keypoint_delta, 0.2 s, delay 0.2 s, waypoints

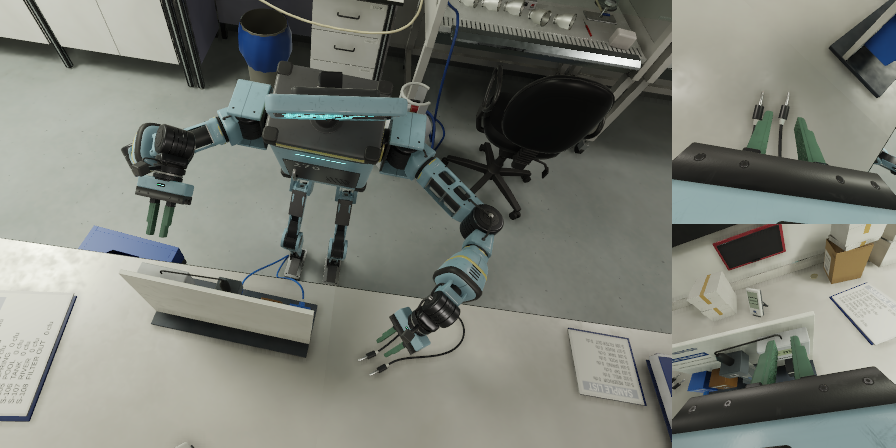R -340 779 429, -16 55 -82, -98 1 19, 20. L 240 1048 243, -54 80 -27, -45 0 89, 32. Base. Camera 1123, 8 85 52, 100 -10 0

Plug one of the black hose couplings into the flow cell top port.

R500500500 L490520500500500500500500500
